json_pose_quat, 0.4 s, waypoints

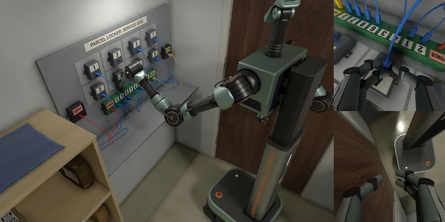R 101 -257 780, -25 -4 -97, 14 99 -8, 27, tips 0 -23 145, 12 22 147, -12 21 146. L 733 393 1127, 75 -11 -66, -24 88 -41, 12, tips 0 15 143, 12 -24 146, -12 -6 141. Base. Camera -345 1012 1849, 59 -52 -62, -69 -72 -5
{"right": {"position": [0.101, -0.257, 0.780], "rotation": [0.125, -0.076, -0.989, 0.030], "gripper": 0.027, "thumb": [0.000, -0.023, 0.145], "index": [0.012, 0.022, 0.147], "middle": [-0.012, 0.021, 0.146]}, "left": {"position": [0.733, 0.393, 1.127], "rotation": [0.387, -0.199, 0.888, -0.147], "gripper": 0.012, "thumb": [0.000, 0.015, 0.143], "index": [0.012, -0.024, 0.146], "middle": [-0.012, -0.006, 0.141]}, "base": [0.000, 0.000, 0.000]}

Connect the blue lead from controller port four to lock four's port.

{"right": {"rotation": [0.124, -0.076, -0.989, 0.030]}, "left": {"position": [0.686, 0.387, 1.147], "rotation": [0.388, -0.208, 0.887, -0.137], "gripper": 0.027, "thumb": [0.000, 0.021, 0.145], "index": [0.012, -0.022, 0.146], "middle": [-0.012, -0.022, 0.146]}}
